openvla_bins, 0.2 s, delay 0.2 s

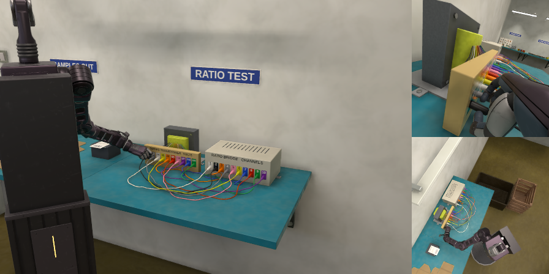R -307 114 1943, 39 71 59, 88 -11 -46, 9, tips 13 25 90, 14 56 92, 5 38 52, -9 36 47, -18 35 43. Base. Camera 724, 0 -95 -30

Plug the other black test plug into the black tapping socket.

126 118 120 128 127 129 35 128 128 128 128 127 128 128 128 128 128 128 128 128 128 128 128 128 128
